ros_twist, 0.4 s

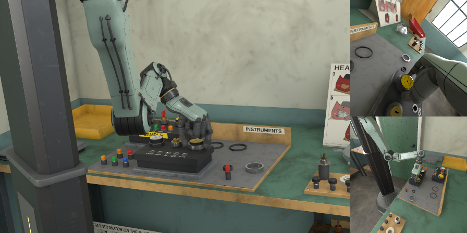R 463 270 102, 0 -1 -100, 50 -86 1, 32, tips 14 21 148, 19 90 150, 8 54 76, -13 51 68. Base. Camera -476 -1279 747, 47 83 -29, 85 -51 -9

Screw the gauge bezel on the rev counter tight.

twist: {linear: {x: 0.000, y: 0.000, z: 0.001}, angular: {x: 0.00, y: 0.02, z: -0.04}}
gripper: {position: 0.018}
thumb: {thumb_x: -0.003, thumb_y: -0.030, thumb_z: 0.010}
index: {index_x: -0.005, index_y: 0.027, index_z: 0.006}
middle: {middle_x: 0.000, middle_y: 0.000, middle_z: 0.000}
ring: {ring_x: 0.000, ring_y: 0.000, ring_z: -0.003}
cmd_vel: {linear: {x: 0.000, y: 0.000}, angular: {z: 0.000}}
